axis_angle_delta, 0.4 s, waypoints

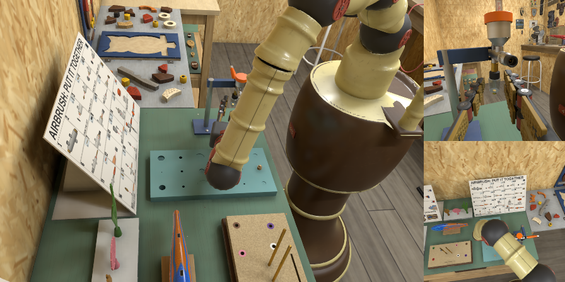R 442 66 119, -23 -97 0, -97 23 -1, 34. Base. Camera 635 855 713, -13 -72 -68, -99 9 10

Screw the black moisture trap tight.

position: 0.2 -0.2 0.1; rotation: 0.01 0.01 -1.00 15.5; gripper: 1.7
